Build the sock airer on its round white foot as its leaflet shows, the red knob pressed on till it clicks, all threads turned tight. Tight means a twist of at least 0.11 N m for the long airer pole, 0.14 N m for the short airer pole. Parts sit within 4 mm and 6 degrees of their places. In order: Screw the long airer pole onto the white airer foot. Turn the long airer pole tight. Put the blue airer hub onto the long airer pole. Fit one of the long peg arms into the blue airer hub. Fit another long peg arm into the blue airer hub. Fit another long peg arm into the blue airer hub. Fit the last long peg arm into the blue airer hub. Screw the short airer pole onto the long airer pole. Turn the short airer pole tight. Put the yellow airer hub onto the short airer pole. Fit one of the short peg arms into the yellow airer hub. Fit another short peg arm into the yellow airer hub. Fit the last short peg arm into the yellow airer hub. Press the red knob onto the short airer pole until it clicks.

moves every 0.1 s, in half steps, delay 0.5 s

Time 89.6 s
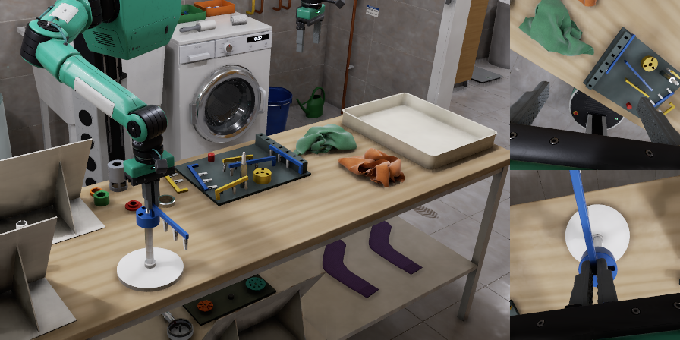C528 R450695577501600499419500441007e380613634 L556645746500600500449500414110e543602837

R504504500
R502504500
R502504500
R500504498
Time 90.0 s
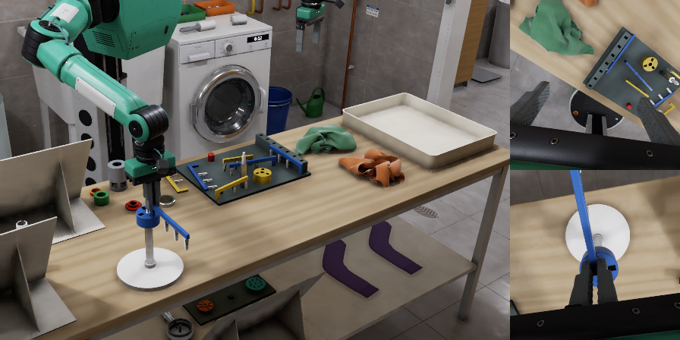C528 R451695577501600499419500441007e380613634 L556645746500600500449500414110e543602837

R498504500
R494504500
hold
R492506500
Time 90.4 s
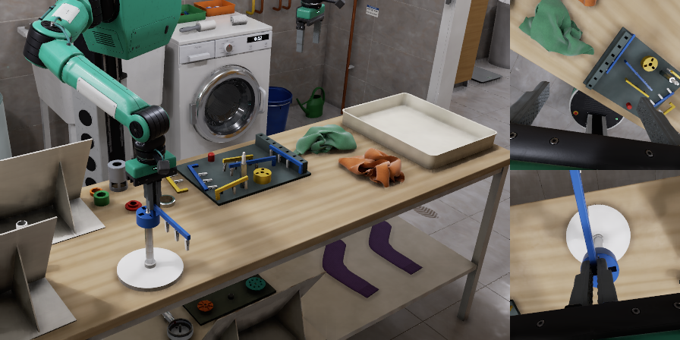C528 R451695577501600500419500441007e382613634 L556645746500600500449500414110e543602837

R490506500
R490504502
R492506504
R492506504
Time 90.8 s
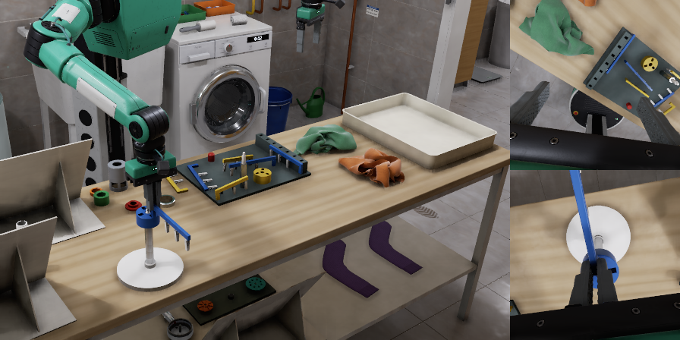C528 R451695576501600500419501441007e381614634 L556645746500600500449500414110e543602837

hold
R492504506
R492506508
hold
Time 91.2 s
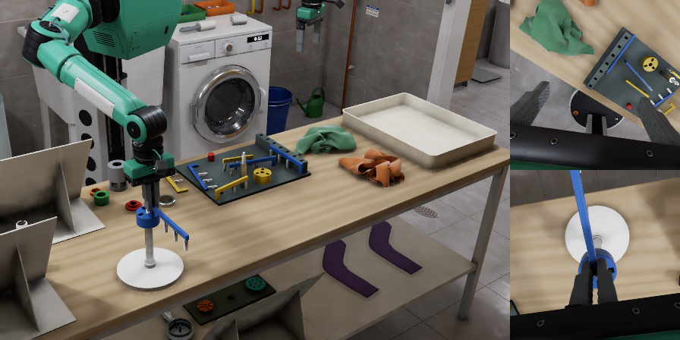C528 R450695576502600499419501441007e380613634 L556645746500600500449500414110e543602837

R494504506
R496504508
R500502504
R500500502
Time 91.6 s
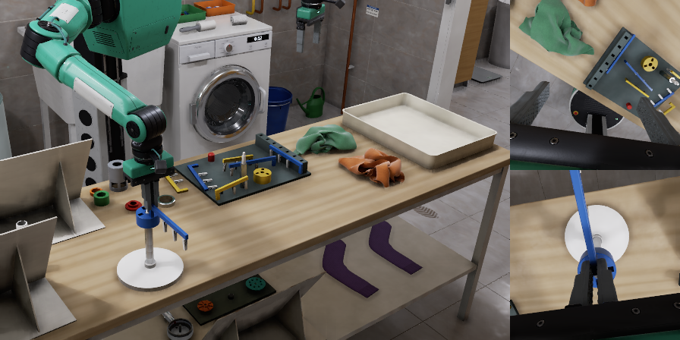C528 R450695577502600499419501441007e379613634 L556645746500600500449500414110e543602837

R498500502
R498500502
R498502502
R498504502
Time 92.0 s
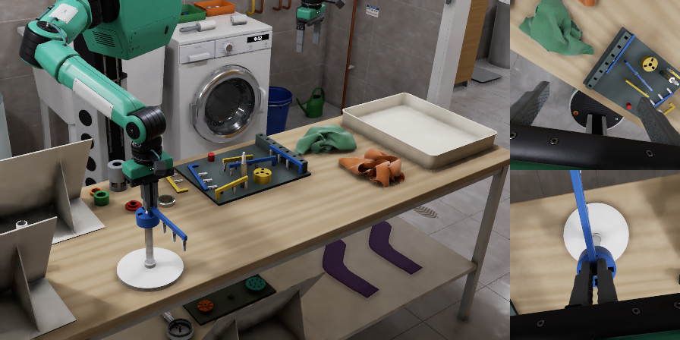C528 R449696577501600500419501441007e379614634 L556645746500600500449500414110e543602837

R498502502500500500500
R498500504
R498502504500500500500
hold
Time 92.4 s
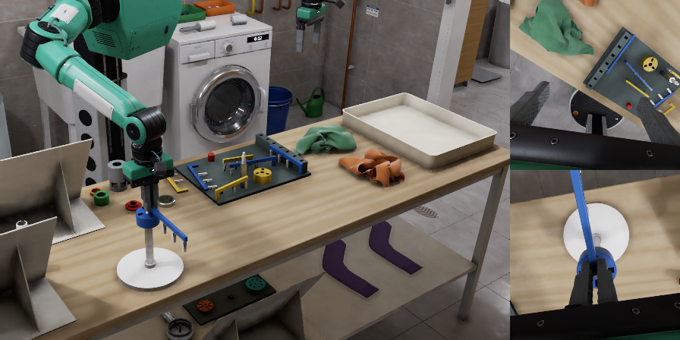C528 R449697577501600500419501441007e379614634 L556645746500600500449500414110e543602837

R500500504
R500500504
R500502502
R500504502
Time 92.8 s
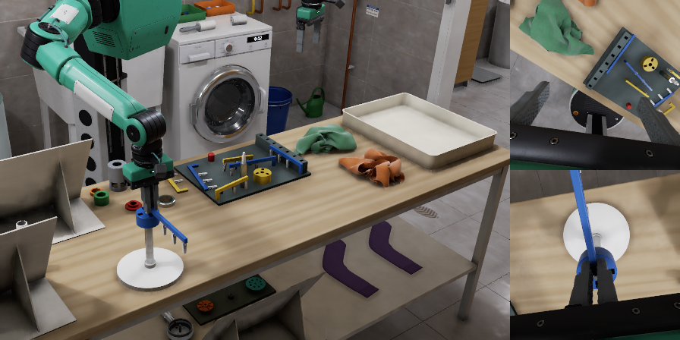C528 R449698577501600501419501441007e379614634 L556645746500600500449500414110e543602837

R498504504
R498504504
R498504504
R500502504502500500500
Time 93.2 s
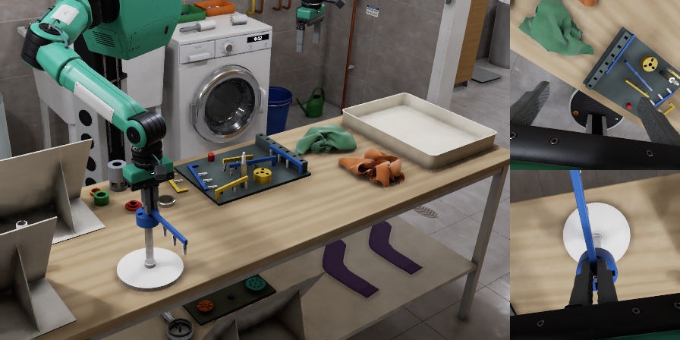C528 R449699577501600501419501441007e380615634 L556645746500600500449500414110e543602837

R500502502
R500504502
R498506504
R498508504
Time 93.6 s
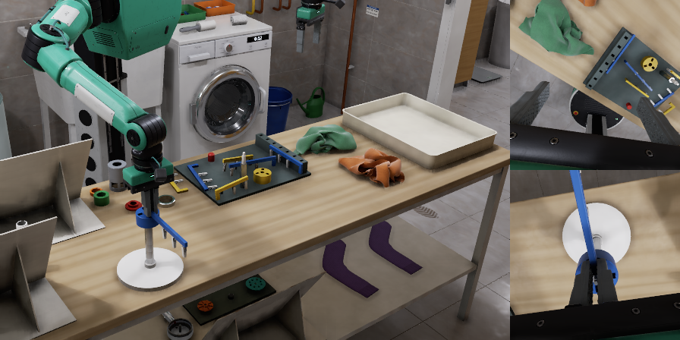C528 R449701577501600501419501441007e380615634 L556645746500600500449500414110e543602837

hold
R498506504
R498506502
hold
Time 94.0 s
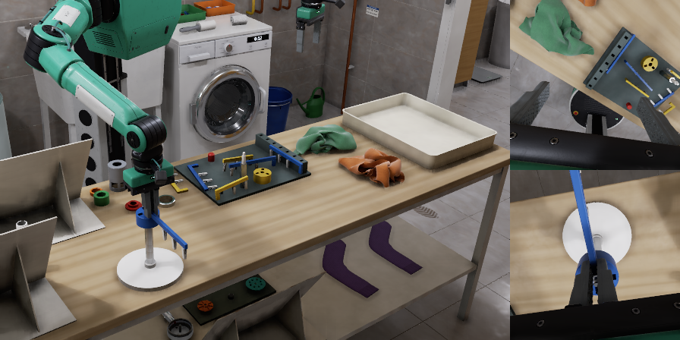C528 R449701577501600501419501441007e381616634 L556645746500600500449500414110e543602837

R498504502
R500498502
hold
hold
hold
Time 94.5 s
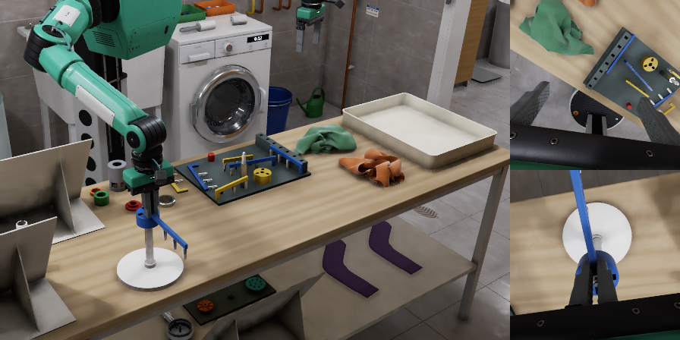C528 R449701577501600502419502441007e381616634 L556645746500600500449500414110e543602837

hold
R498498504
R498496504
R498496504
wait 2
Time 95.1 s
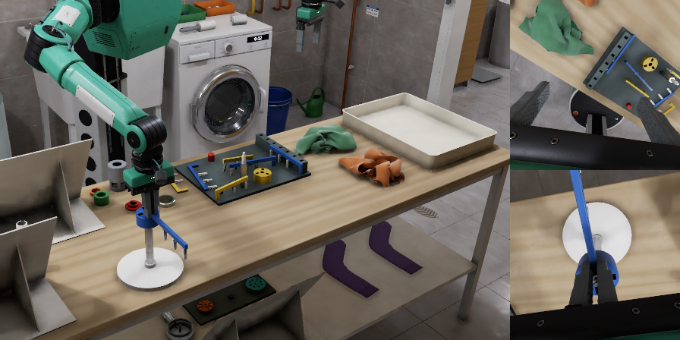C528 R449701577501600502419501441007e381616634 L556645746500600500449500414110e543602837

R498496504500500500512
hold
hold
hold
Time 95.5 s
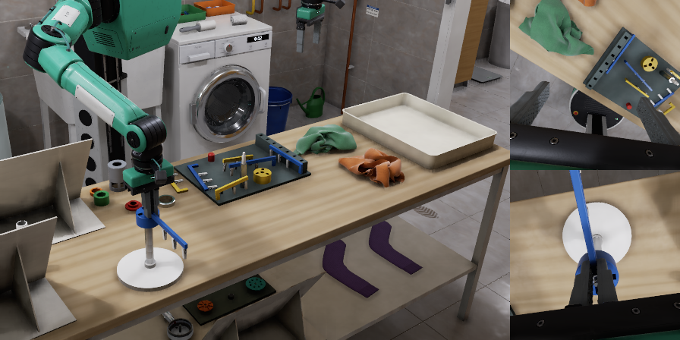C528 R449701577501600502419502441007e381616634 L556645746500600500449500414110e543602837

R500490504
R500478504
R502464510500498500500
R509450524500496500500
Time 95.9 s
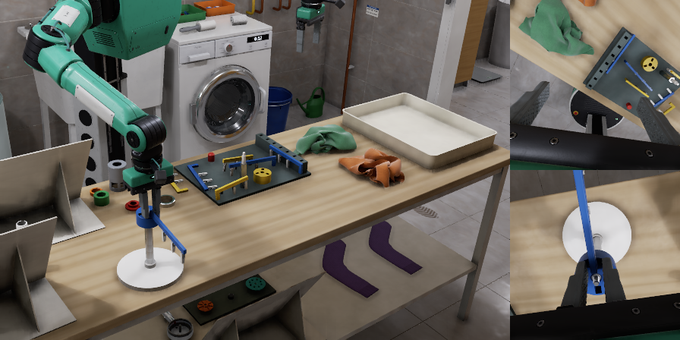C528 R449701577501600502419502441019e381616634 L556645746500600500449500414110e543602837

R524450549498490500500
R541464580500484500500
R552478600500480500500
R556488604500478500500e514488501
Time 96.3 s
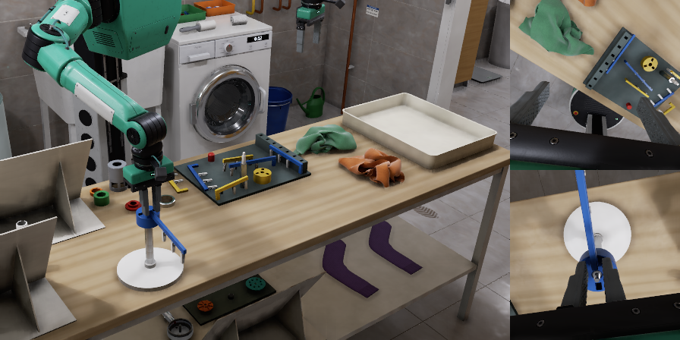C528 R450695578501600502420502440019e380614634 L556645746500600500449500414110e543602837

R556496604500478500509e526488501
R556498602500476500500e536492501
R554502604500472500500e540498500
R554504604500472498500e544496502
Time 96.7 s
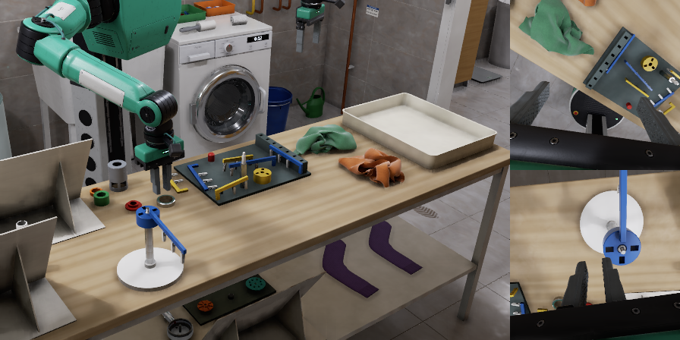C528 R458689593501600501427501432019e377611634 L556645746500600500449500414110e543602837

R554506604500472498500
R556504604500470500500
R556506602500468500500
R556510604500468500500
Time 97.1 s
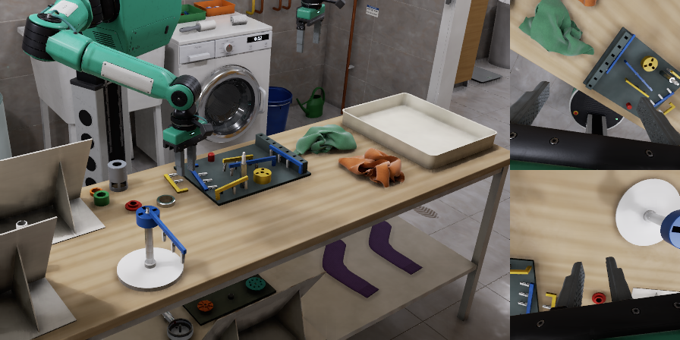C528 R471689616500600501441501419028e382608634 L556645746500600500449500414110e543602837

R554510602500470500500e575498515
R554510604500468500500
R554512602500468500500
R554514602500470500500
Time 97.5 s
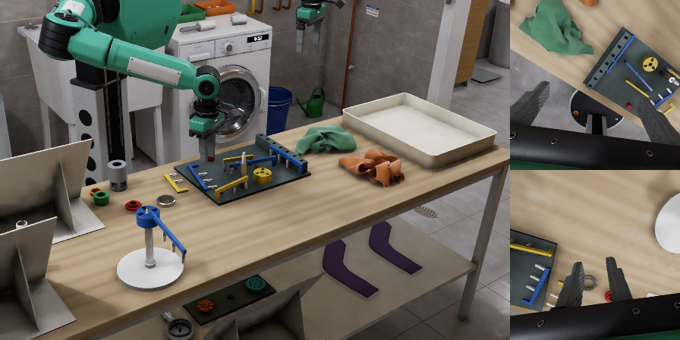C528 R485691641501600500464501407028e394608635 L556645746500600500449500414110e543602837

R554514602498470498500
R554516600498470498500e586506539
R552518600500470500500
R554518602500472500500
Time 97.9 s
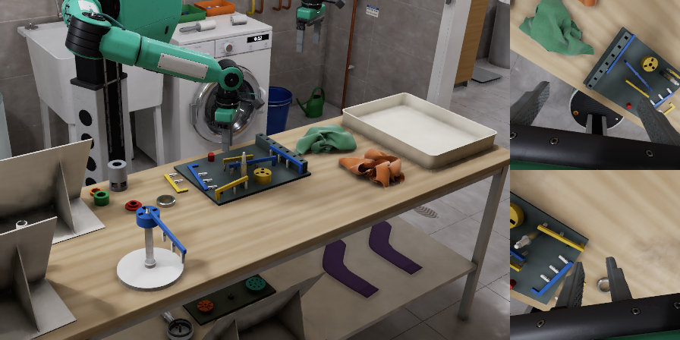C528 R498694663500600501488501401028e410608639 L556645746500600500449500414110e543602837

R554520600500474500500
R552522598500474500500
R552528598500476498500
R552532596500478498500
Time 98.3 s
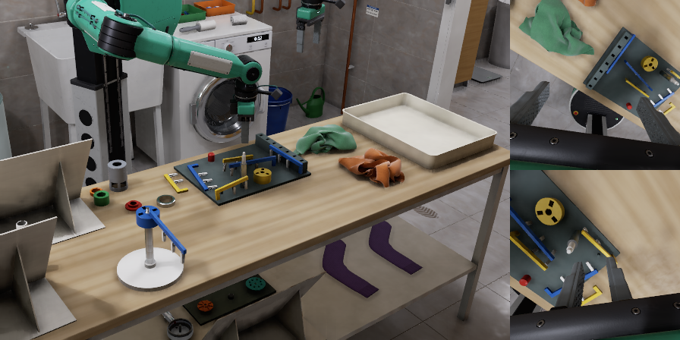C528 R511699686500600500511500401028e429610647 L556645746500600500449500414110e543603837

R546534588500480500500
R537536571500484498500
R524534547500490498500e534524545
R511532526500494498500
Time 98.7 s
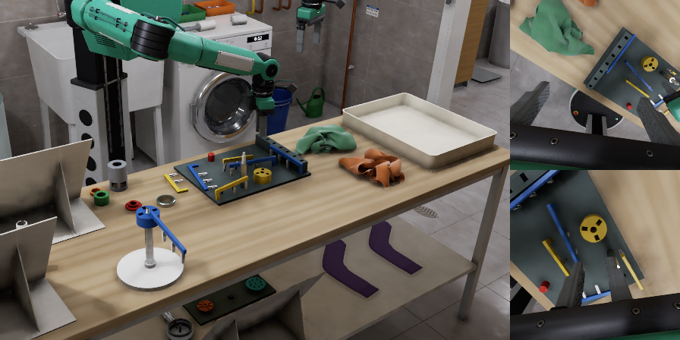C528 R522704705500600500528500404028e447615660 L556645746500600500449500414110e543603837

R504522512500496498500
hold
hold
hold
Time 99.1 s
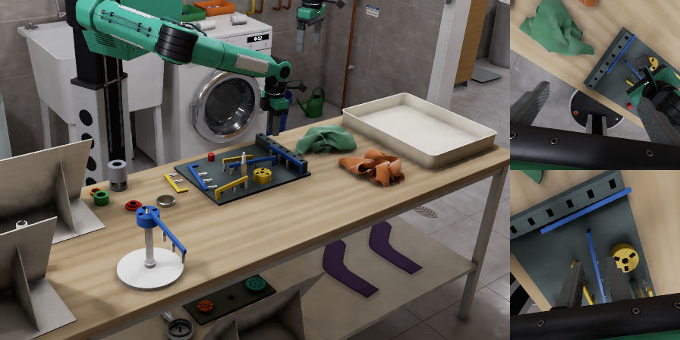C528 R531713721500600500540499408028e458622672 L557645746500600500449500414110e543602837

hold
hold
hold
R496498496
hold
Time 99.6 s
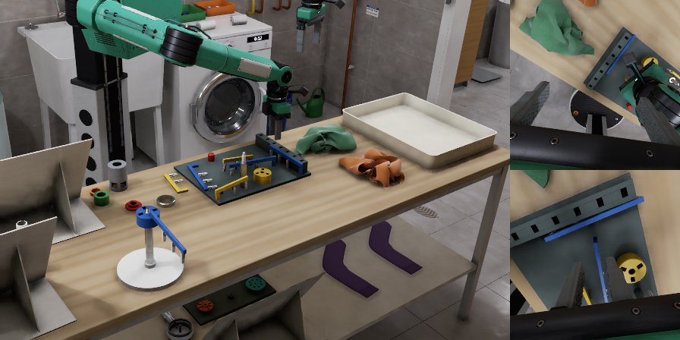C528 R532715722501600500541499409028e460624674 L556645746499600500449500414110e543602837

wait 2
R498514500
R498530500500502502500
R498542500
R498550500
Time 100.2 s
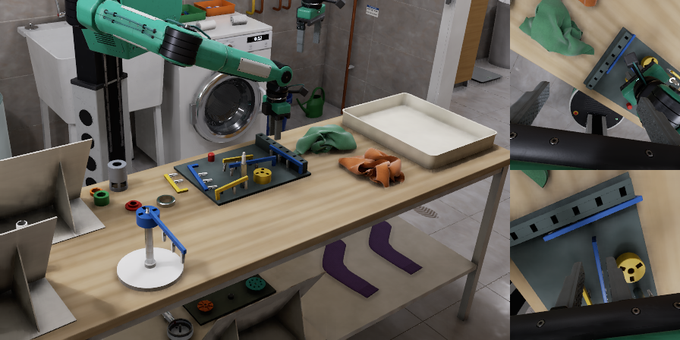C528 R531715722501600500541499409028e459623674 L556645746500600500449500414110e543602837

R498552500500500500500
R496550500
R498540500
R498530500
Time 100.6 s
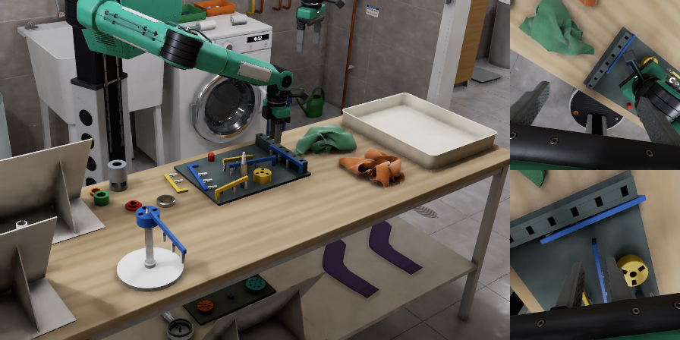C528 R532723722500600500540500409028e460627676 L556645746500600500449500414110e543602837

R498518500
R496510498
hold
hold
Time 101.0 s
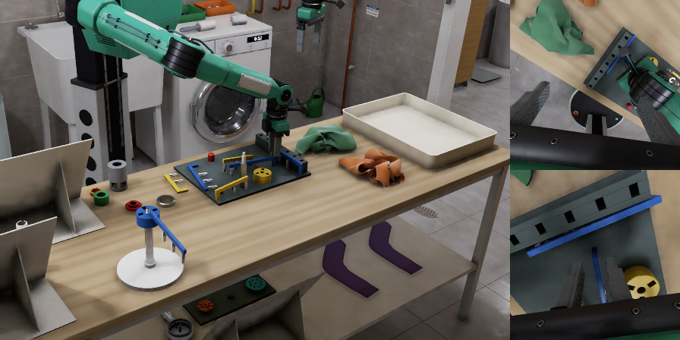C528 R532733722499600500540500409028e461635678 L556645746500600500449500414110e543602837

R498498500500500500472
hold
hold
hold
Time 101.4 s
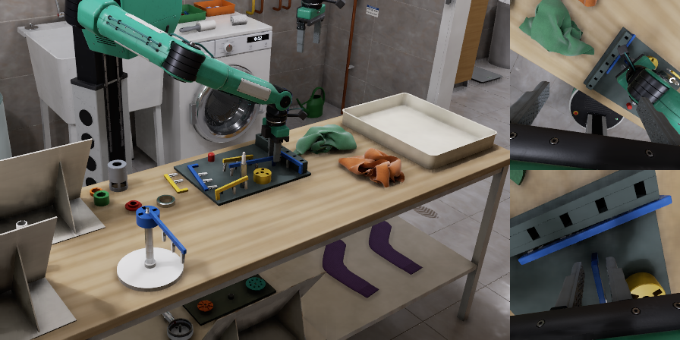C528 R531735722499600500540500409028e461637679 L556645746499600500449500414110e543602837

R498496500
R498492500
R498484500
R496470500
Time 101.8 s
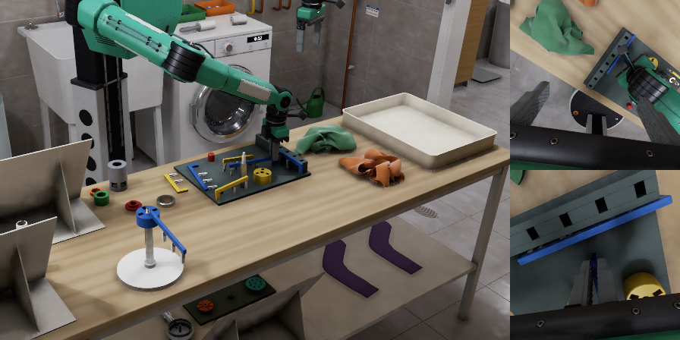C528 R532735722499600500540500409007e461637679 L556645746499600500449500414110e543602837

R496458500
R496450500
R498448500
R498456500
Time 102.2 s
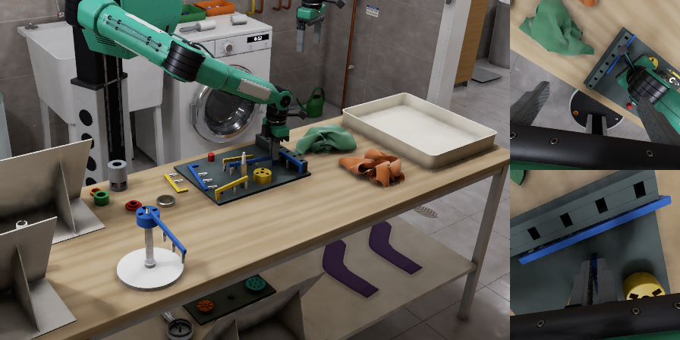C528 R532734722499600500540500409007e461636679 L556645746499600500449500414110e543602837

R498468500
R496482500
hold
hold
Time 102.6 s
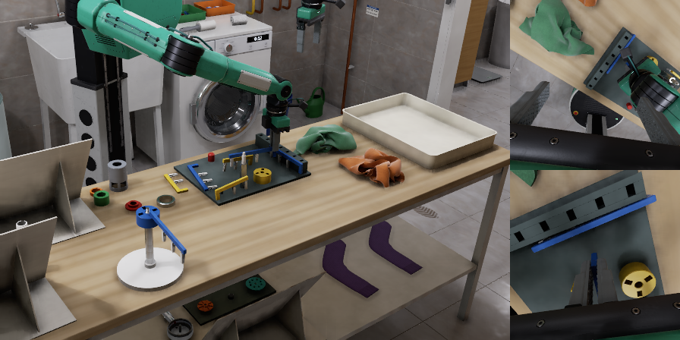C528 R532724722500600500540500409007e460630676 L556645746499600500449500414110e543602837

hold
R494482492500502500500
R485464481500506500500
R470454459500510500500
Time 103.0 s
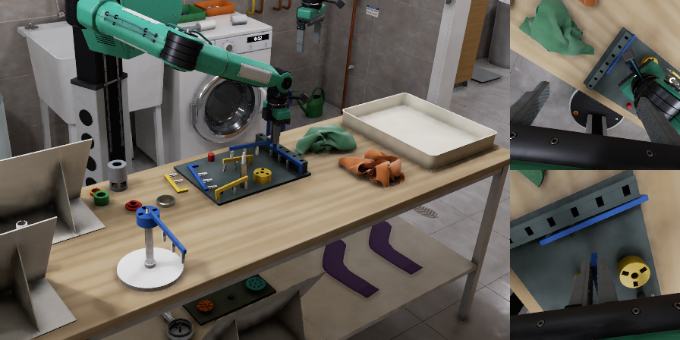C528 R531720722499600500540500409007e460627675 L556645746499600500449500414110e543602837

R457452438500514500500e458462446
R449452420500518500500e443460436
R440456412500522502500e435468435
R438460408500524502500e427470437
R436466406500526500500
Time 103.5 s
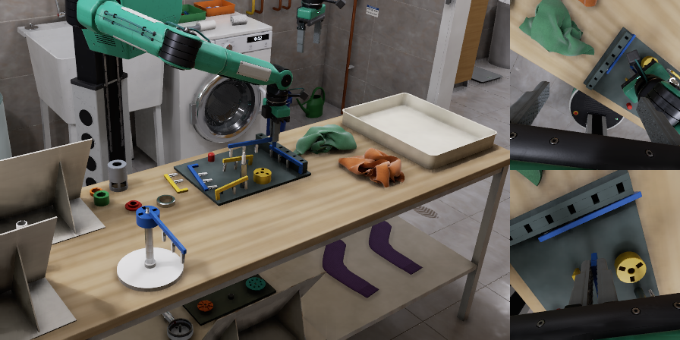C528 R530715719500600500538500407007e456623670 L556645746499600500449500414110e543602837

R438468404500528500500
R436470404500528502500
R438470406500530500500
R438472406500530500500
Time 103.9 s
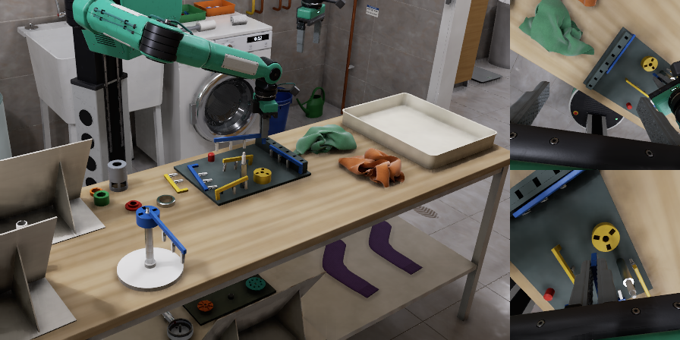C528 R516704698500600500521500402007e441614655 L556645746499600500449500414110e543603837

R438472404500530502500e421484469
R438474404500532502500e423482475
R438476406498532500500
R438478406498532500500
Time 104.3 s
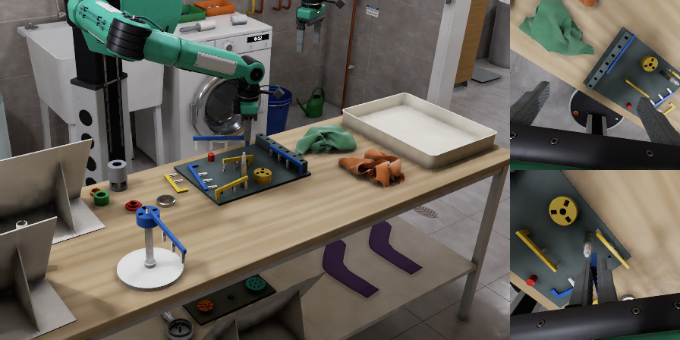C528 R503697677500600500499500400007e421610643 L556645746500600500449500414110e543602837

R436476404500532500500
R436478404500532500500
R438480406500532500500
R438482406500532500500e446498496
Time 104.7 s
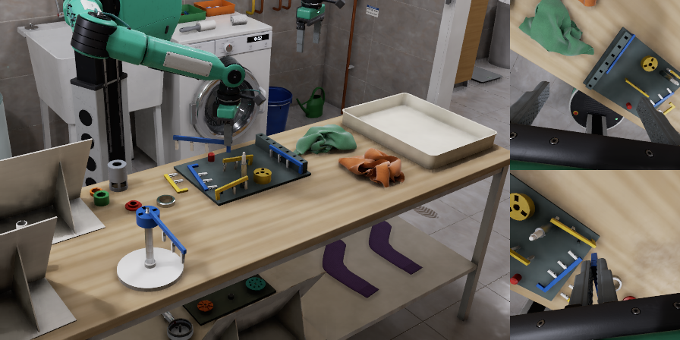C528 R491693658500600500478500403007e402607637 L556645746500600500449500414110e543603837

R438482406498530500500e450494500
R438484404498528500500
R438486404500526502500
R436486404500526502500
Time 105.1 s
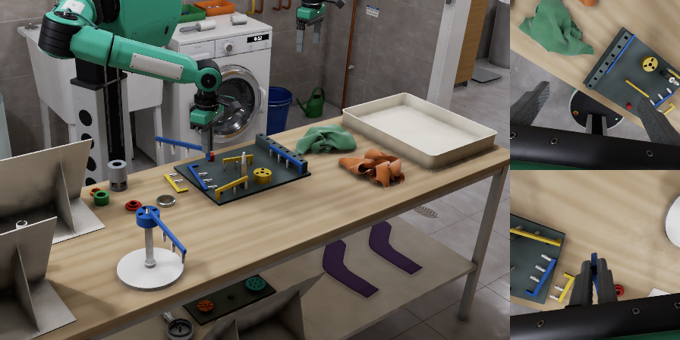C528 R475688634500600500451500413007e384608634 L556645746500600500449500414110e543602837

R436494406498524500500
R438500408498522500500e486502501
R447506420500516500500
R459514438500512500500
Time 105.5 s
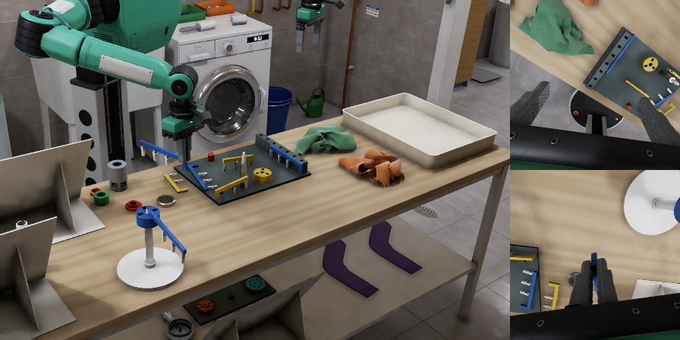C528 R461685612500600500433500426007e373608635 L556645746500600500449500414110e543603837

R474522463498510500500
R487520482498506500500
R494510494
hold
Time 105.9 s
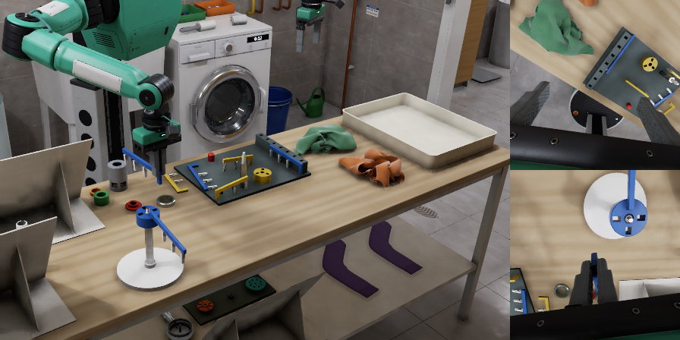C528 R448685591500600501422501437007e367609635 L556645746500600500449500414110e543602837

hold
hold
hold
hold
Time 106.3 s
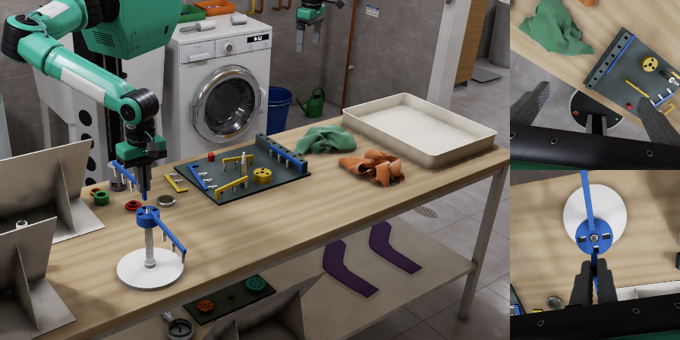C528 R444689585500600500419500441007e368611635 L556645746500600500449500414110e543602837

R500498504
R500498506
R500496506
hold
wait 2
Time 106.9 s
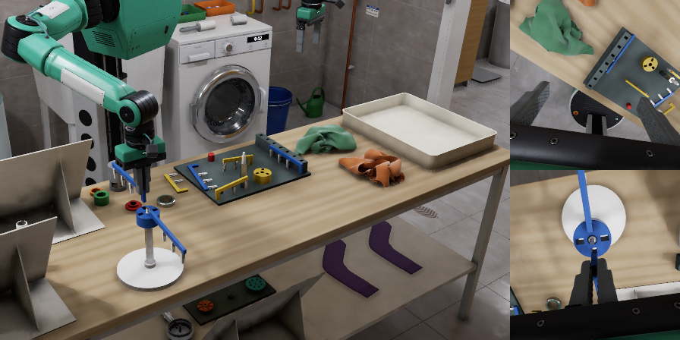C528 R444690585500600500419500441007e368611635 L556645746500600500449500414110e543602837

R500498504
R498502504500502500500
R498506504500504500500
R498508502
R500506502500502500500
R500506504
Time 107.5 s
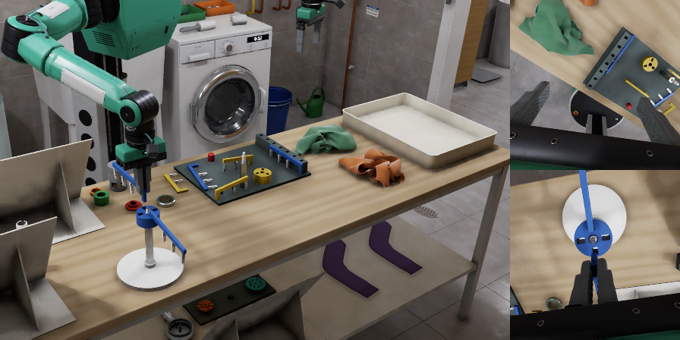C528 R444690586500600500419500442007e368611635 L556645746500600500449500414110e543602837

R500506504
R498506504
R498506502
R498508502
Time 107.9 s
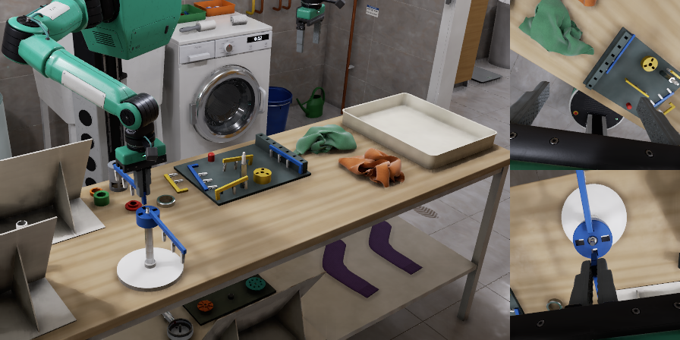C528 R444692586500600500418500443007e368611635 L556645746500600500449500414110e543602837

R500508504
R500506504
R500506504
R498506504
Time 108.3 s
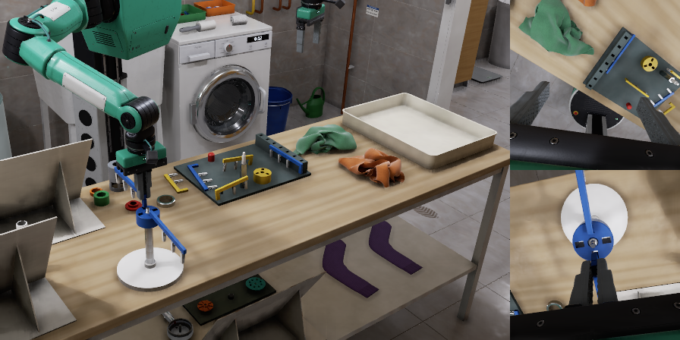C528 R444694586500600500418500443007e368612635 L556645746500600500449500414110e543602837

R498506502
R498506502
R500508504500498500500
R500508504
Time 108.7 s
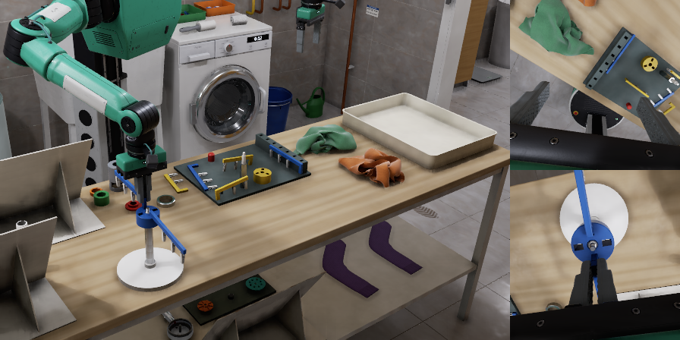C528 R444697586500600500418500443007e369613635 L556645746500600500449500414110e543602837

R500506502
R498506502
R498506502498498500500
R498506502
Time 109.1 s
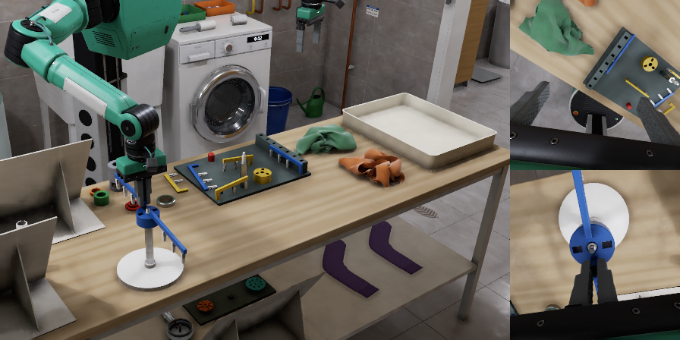C528 R444699586500600500418500443007e370613635 L556645746500600500449500414110e543602837

R500506504
hold
R500496502
hold
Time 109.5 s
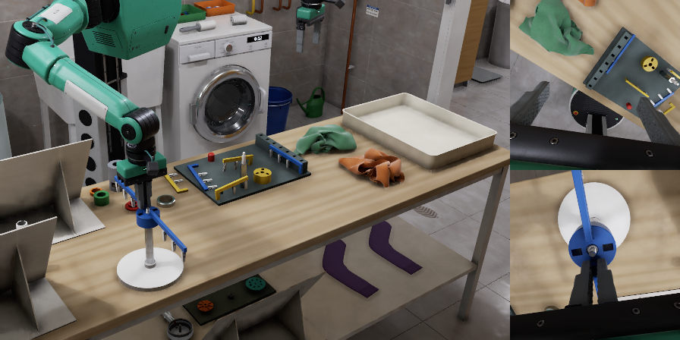C528 R444701586500600500419500442007e370614635 L556645746500600500449500414110e543602837

hold
hold
hold
hold
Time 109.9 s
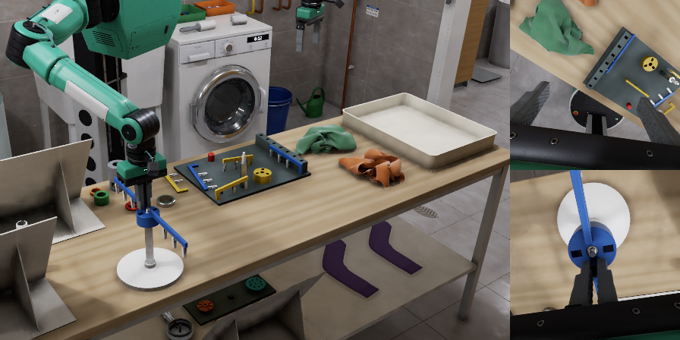C528 R444701586500600500419500442007e370614635 L556645746500600500449500414110e543602837

R498498502500500500512
hold
hold
hold
